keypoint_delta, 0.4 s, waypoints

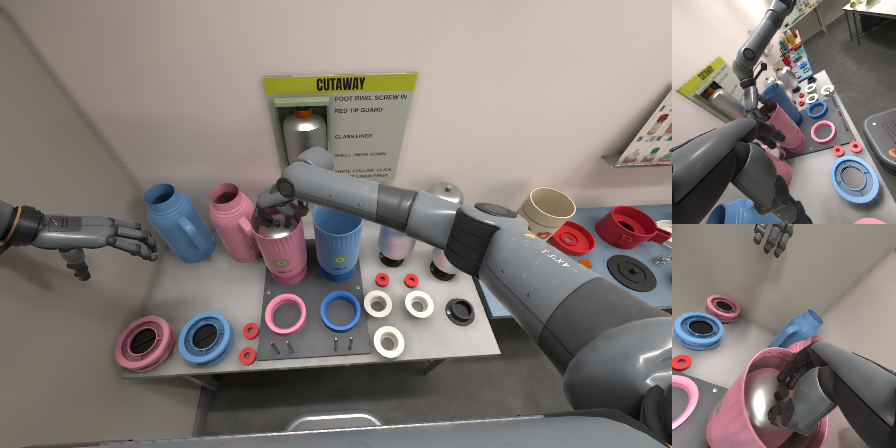R -154 597 466, 0 100 0, -98 -1 20, 34, tips 16 22 124, 26 72 125, 6 72 125, -13 40 66. L -427 492 282, 0 100 0, -90 0 -44, 96, tips 17 13 122, 29 -106 123, 6 -107 124, -18 -107 121. Base. Camera 869, 0 79 61, 100 0 0

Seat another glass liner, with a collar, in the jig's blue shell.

R504455500504500498496500504t500500500i500500500m500500500r500500500 L500500500504500502496500498t500500500i500500500m500500500r500499500 B500500500
